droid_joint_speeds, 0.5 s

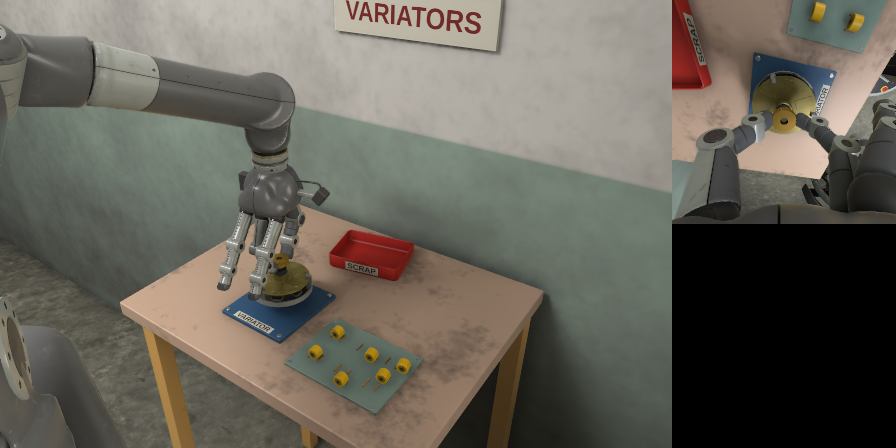R joints -78 73 -67 87 47 82 130, 542 391 107, 0 0 -100, -90 -43 0, 26, tips 0 -26 175, 30 117 163, 0 24 177, -30 118 163. Torso joints 879. Camera 127 -366 665, 50 70 -50, 80 -59 -3

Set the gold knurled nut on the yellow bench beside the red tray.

[0.19, -0.30, 0.43, 0.01, -0.29, -0.38, -1.81, 0.93, 0.000, 0.003, 0.000, 0.000, -0.024, 0.015, 0.000, -0.002, -0.001, 0.000, -0.018, 0.012, 0.001]
